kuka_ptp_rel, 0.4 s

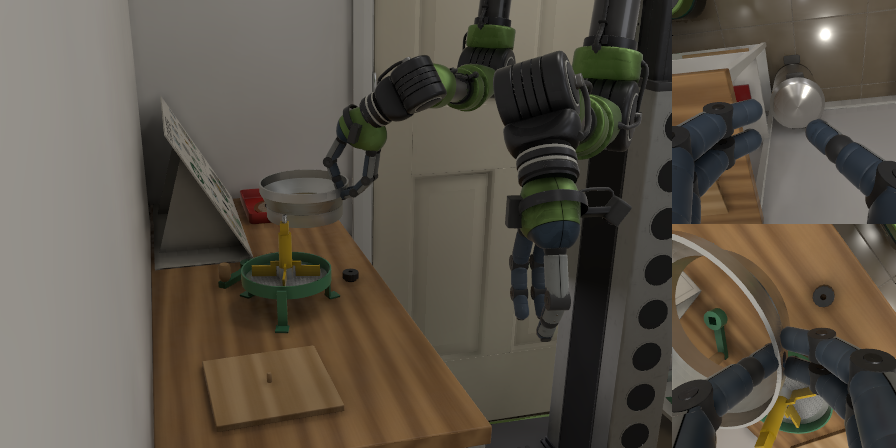R joints -49 5 96 -56 -91 -102, 462 13 177, 23 -16 -96, -78 55 -29, 0, tips 0 -7 144, 12 5 145, -12 5 145. L joints 48 9 101 -21 -76 -149, 383 611 209, 0 0 -100, 17 99 0, 30, tips 0 24 146, 12 -23 147, -12 -23 147. Torso joints 774. Base. Camera 737 1267 569, -19 -92 -34, -98 20 -1

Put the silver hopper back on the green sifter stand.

R: PTP_REL {A1 -2.42, A2 10.52, A3 -2.37, A4 -1.29, A5 -6.35, A6 -5.62}
L: PTP_REL {A1 0.00, A2 -0.03, A3 0.05, A4 0.00, A5 -0.01, A6 0.00}
L: GRIP(29.9)
